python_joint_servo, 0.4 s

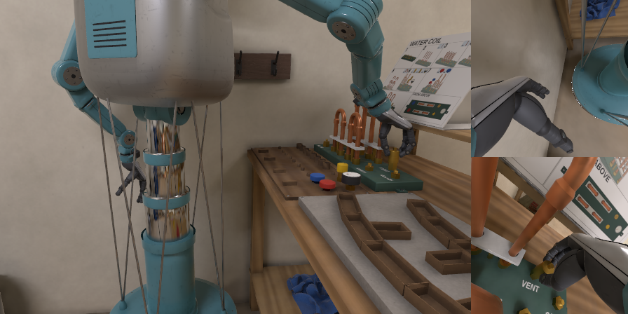R joints 12 65 -42 79 22 -53 99, 369 -594 844, 1 0 -100, 42 -91 0, 22, tips 12 28 123, 23 66 125, 4 66 124. L joints -26 15 -15 74 5 -37 17, 71 255 622, -52 0 -85, -85 0 52, 96, tips 15 12 123, 21 -106 124, 4 -106 125. Torso joints 438. Base. Camera -720 -690 1078, 83 50 -25, 52 -85 0
right.servo_j([0.209, 1.138, -0.732, 1.377, 0.388, -0.929, 1.732])
right.gripper.move(0.022)
right.move_thumb(0.012, 0.028, 0.123)
right.move_index(0.023, 0.066, 0.125)
right.move_middle(0.004, 0.066, 0.124)
left.servo_j([-0.454, 0.254, -0.265, 1.290, 0.087, -0.650, 0.292])
left.gripper.move(0.096)
left.move_thumb(0.015, 0.012, 0.123)
left.move_index(0.021, -0.106, 0.124)
left.move_middle(0.004, -0.106, 0.125)
torso.move(0.438)
base.move(0.000, 0.000, 0.000)

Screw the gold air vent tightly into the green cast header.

right.servo_j([0.162, 1.242, -0.732, 1.474, 0.420, -0.853, 1.674])
right.gripper.move(0.029)
right.move_thumb(0.011, 0.025, 0.124)
right.move_index(0.024, 0.069, 0.125)
right.move_middle(0.004, 0.069, 0.125)
left.servo_j([-0.454, 0.255, -0.265, 1.289, 0.087, -0.649, 0.292])
